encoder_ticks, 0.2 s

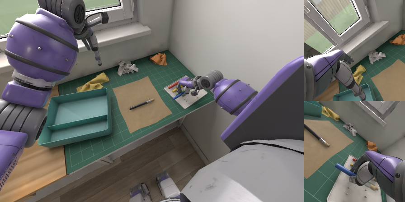R joints 4 47 -2 102 46 -51 0, 409 -359 53, 0 0 -100, 98 17 0, 11, tips 15 33 124, 24 59 125, 7 59 125, -10 42 56. L joints 73 7 -43 85 21 -97 42, 581 11 306, 0 0 -100, -100 0 0, 96, tips 15 12 123, 21 -106 124, 4 -106 125, -13 -107 122. Torso joints 518. Base. Head -23 56. Camera 94 -28 601, 51 -22 -83, -40 -92 0
2097,2586,2022,3205,2570,1468,2048,11,15,33,124,24,59,125,7,59,125,-10,42,56,2882,2130,1560,3012,2290,939,2525,96,15,12,123,21,-106,124,4,-106,125,-13,-107,122,518,0,0,2048,1782,2689

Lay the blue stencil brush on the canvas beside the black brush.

2117,2533,1987,3258,2469,1420,2125,0,16,44,120,23,53,124,6,54,123,-10,42,56,2882,2130,1560,3013,2290,939,2525,96,15,12,123,21,-106,124,4,-106,125,-13,-107,122,518,0,0,2048,1782,2689
